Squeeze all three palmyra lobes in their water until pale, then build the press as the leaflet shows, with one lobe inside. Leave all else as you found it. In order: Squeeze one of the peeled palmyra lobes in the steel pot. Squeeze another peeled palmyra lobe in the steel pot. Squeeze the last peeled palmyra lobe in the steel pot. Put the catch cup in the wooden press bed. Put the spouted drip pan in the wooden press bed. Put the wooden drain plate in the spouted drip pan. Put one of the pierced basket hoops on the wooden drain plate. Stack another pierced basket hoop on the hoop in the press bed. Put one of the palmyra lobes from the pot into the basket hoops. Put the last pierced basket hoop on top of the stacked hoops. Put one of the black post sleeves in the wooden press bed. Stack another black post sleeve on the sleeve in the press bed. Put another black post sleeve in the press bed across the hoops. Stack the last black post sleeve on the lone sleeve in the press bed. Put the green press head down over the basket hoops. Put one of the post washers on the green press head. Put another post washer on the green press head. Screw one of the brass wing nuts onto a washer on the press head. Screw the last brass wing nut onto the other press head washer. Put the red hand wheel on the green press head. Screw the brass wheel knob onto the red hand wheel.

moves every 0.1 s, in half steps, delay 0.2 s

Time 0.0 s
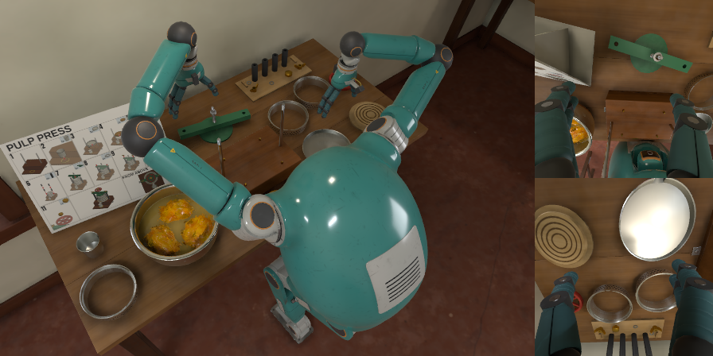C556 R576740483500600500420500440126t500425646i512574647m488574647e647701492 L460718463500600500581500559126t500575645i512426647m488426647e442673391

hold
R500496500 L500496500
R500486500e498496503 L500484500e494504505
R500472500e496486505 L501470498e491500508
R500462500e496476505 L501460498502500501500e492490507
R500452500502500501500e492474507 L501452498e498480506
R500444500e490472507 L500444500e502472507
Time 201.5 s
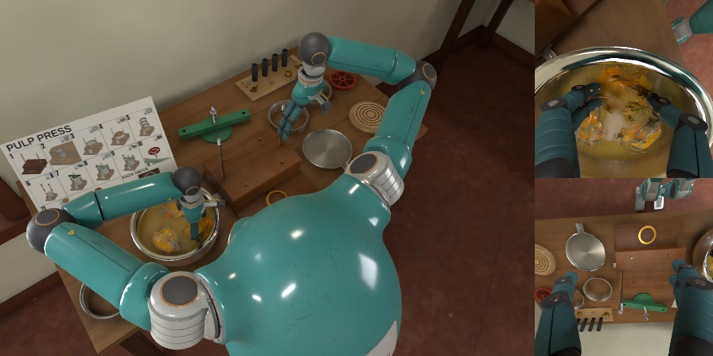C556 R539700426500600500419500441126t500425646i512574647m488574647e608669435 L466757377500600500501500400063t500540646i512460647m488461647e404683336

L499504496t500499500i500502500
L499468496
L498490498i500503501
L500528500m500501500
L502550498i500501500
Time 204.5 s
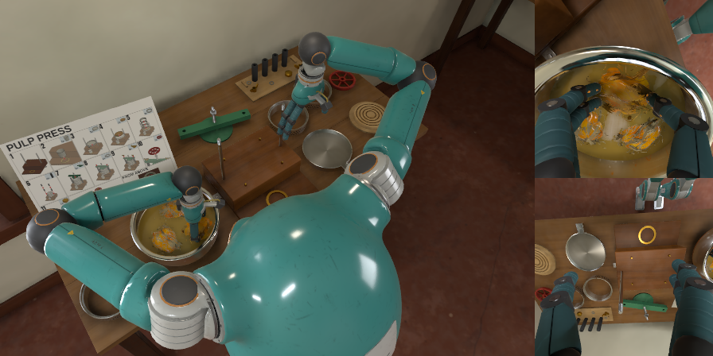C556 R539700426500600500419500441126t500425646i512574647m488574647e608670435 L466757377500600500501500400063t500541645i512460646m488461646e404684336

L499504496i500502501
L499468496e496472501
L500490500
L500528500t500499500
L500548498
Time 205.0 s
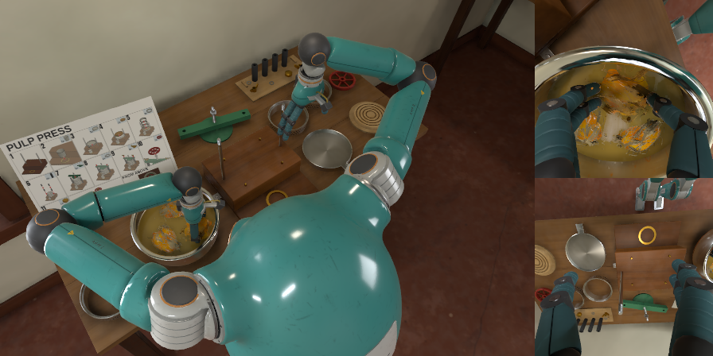C556 R539700427500600500419500441126t500425646i512574647m488574647e608670435 L466755376500600500501500400062t500540646i512461647m488461646e404681336

L500540498
L499504496
L499462496
L498452498
L500456500
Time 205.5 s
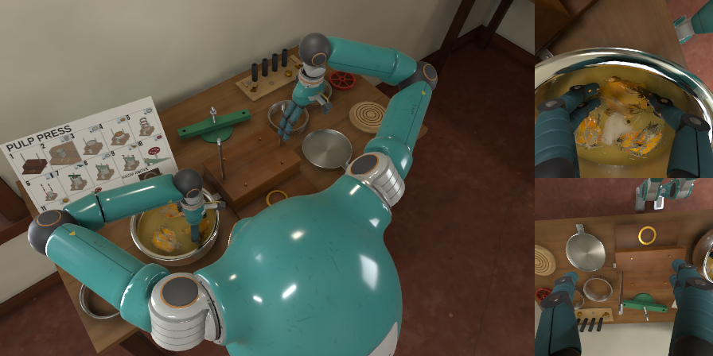C556 R539701427500600499419500441126t500425646i512574647m488574647e608670435 L466755376500600500501500400063t500540645i512460647m488461646e404682336

L502478498
Lt500501500i500499500
hold
hold
hold
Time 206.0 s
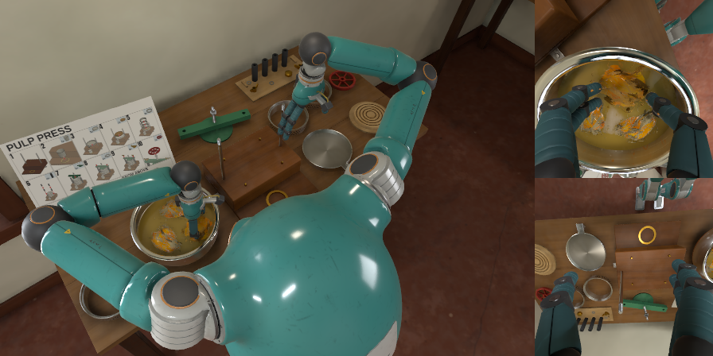C556 R539700427500600500419500441126t500425646i512574647m488574647e608670435 L466750376500600500501500400062t500540646i512461647m488461647e404678336

hold
hold
hold
hold
hold
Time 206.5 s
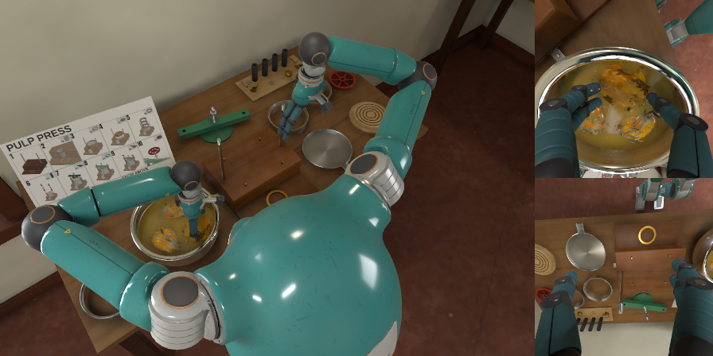C556 R539700427500600500419500441126t500425646i512574647m488574647e608670435 L466749376500600500501500400062t500540646i512461647m488461647e404678336

hold
hold
hold
hold
hold
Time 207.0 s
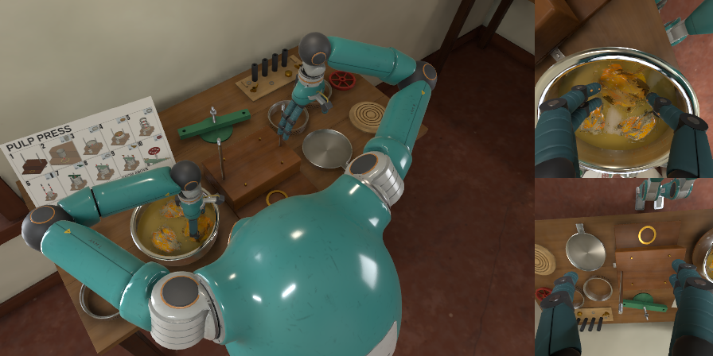C556 R539700427500600500419500441126t500425646i512574647m488574647e608670435 L466750376500600500501500400062t500540646i512461647m488461647e404678336

hold
hold
L494518503500500498500
L491534505
L490542503
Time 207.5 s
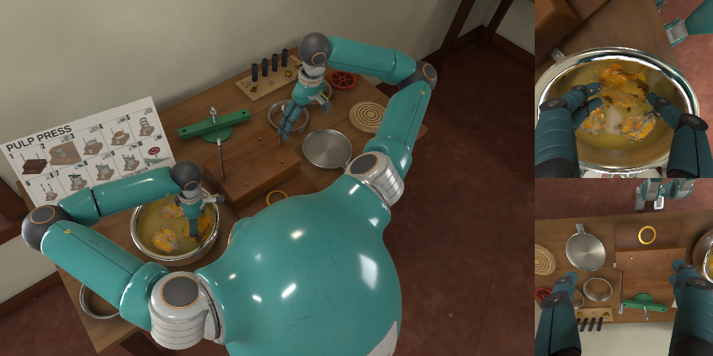C556 R539700427500600500419500441126t500425646i512574647m488574647e608670435 L466751377500600500501500400062t500540646i512461647m488461647e404679336

L494540503
L500538500
L500536498t500499500i500501500
L499534496
hold
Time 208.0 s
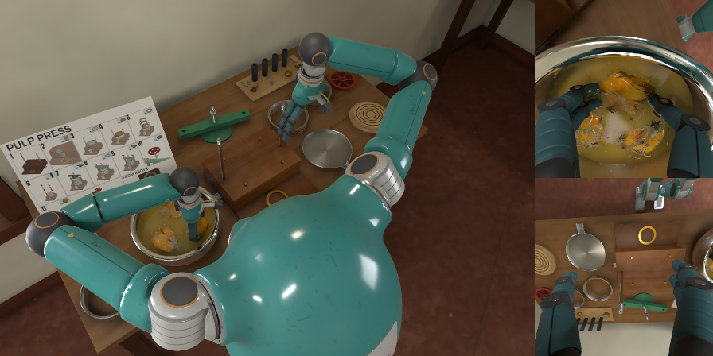C556 R539700426500600500419500441126t500425646i512574647m488574647e608669435 L464758377500600500501500400065t500542645i512459646m488461646e404683335

Li500504501
L501526496t500497502
Li500505501
hold
L501534496t500496502i500506502
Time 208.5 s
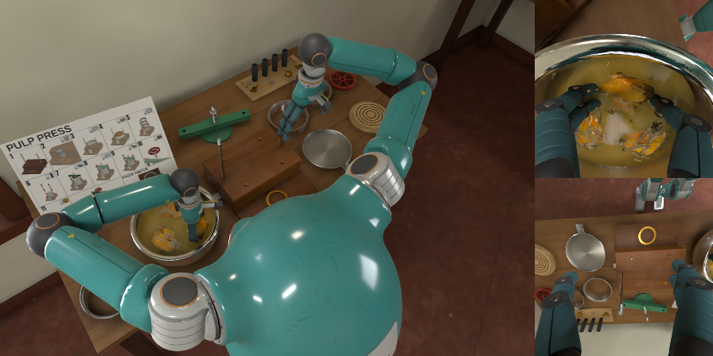C556 R539701426500600500419500441126t500425646i512574647m488574647e608670435 L464758378501600500501500400065t500542645i512458646m488460646e404684335

L501538496
L501508496i500507502
L501476494t500495502i500508502
L502500498
L500538500t500496500i500507500
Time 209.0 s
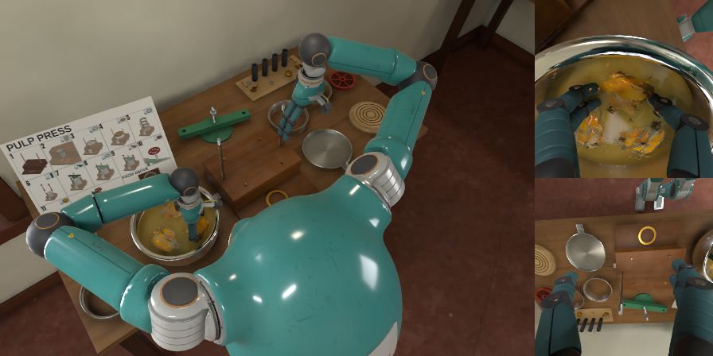C556 R539701426500600499419500441126t500425646i512574647m488574647e608670435 L464756377501600499501499400063t500541646i512460647m488461646e403683335

L500552498t500497500i500504500
L501550496t500496500
L501514496
L501478494i500506501e498478500
L501500496
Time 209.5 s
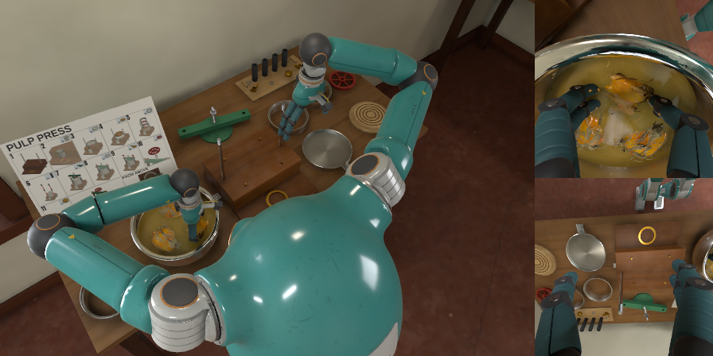C556 R539701426500600500419500441126t500425646i512574647m488574647e608670435 L464758377501600500501500400063t500541646i512460647m488461646e404684335

L502538500t500496500
L502552498t500498500
L499550496t500497500i500503500
L501514496
L501478494i500505501
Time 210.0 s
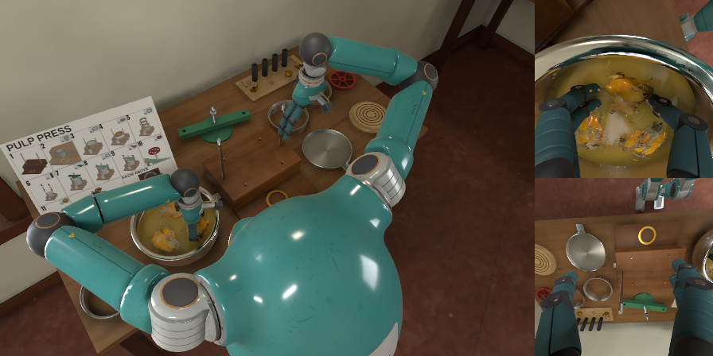C556 R539700426500600500419500441126t500425646i512574647m488574647e608669434 L464759378500600501501501400063t500540645i512460646m488461646e404683335

L501500496
L500538500
L502552498
L501548496t500498500
L501514496i500504501
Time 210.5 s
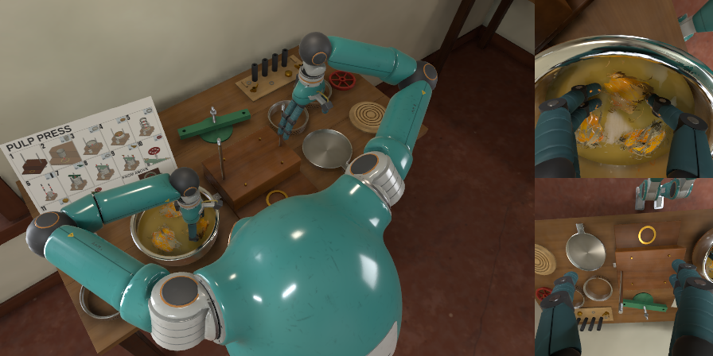C556 R539700426500600500419500441126t500425646i512574647m488574647e608669434 L464758378500600501501501400062t500540645i512461646m488461646e404683335

L501476494t500497501
L501498496i500504502
L500538500t500498501
L500552498t500500501i500501500
L501548496t500500501
